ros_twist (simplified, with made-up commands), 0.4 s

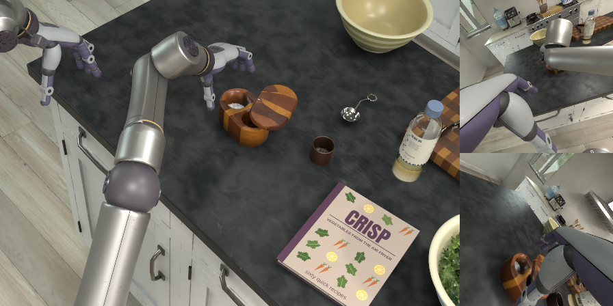R 743 -96 143, 17 -23 -96, 99 0 17, 106, tips 16 -12 136, 28 115 137, 5 116 138, -18 116 134. L 460 101 276, -15 -20 -97, -98 12 13, 106, tips 17 12 136, 28 -115 137, 5 -116 138, -18 -116 134. Camera -230 -565 1240, 57 26 -78, 49 -87 7

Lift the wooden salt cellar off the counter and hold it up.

right_twist: {linear: {x: 0.042, y: 0.018, z: -0.064}, angular: {x: -0.04, y: -0.02, z: 0.01}}
right_gripper: {position: 0.106}
right_thumb: {thumb_x: 0.000, thumb_y: 0.000, thumb_z: 0.000}
right_index: {index_x: 0.000, index_y: 0.000, index_z: 0.000}
right_middle: {middle_x: 0.000, middle_y: 0.000, middle_z: 0.000}
right_ring: {ring_x: 0.000, ring_y: 0.000, ring_z: 0.000}
left_twist: {linear: {x: 0.000, y: 0.000, z: 0.000}, angular: {x: 0.00, y: 0.00, z: 0.00}}
left_gripper: {position: 0.106}
left_thumb: {thumb_x: 0.000, thumb_y: 0.000, thumb_z: 0.000}
left_index: {index_x: 0.000, index_y: 0.000, index_z: 0.000}
left_middle: {middle_x: 0.000, middle_y: 0.000, middle_z: 0.000}
left_ring: {ring_x: 0.000, ring_y: 0.000, ring_z: 0.000}
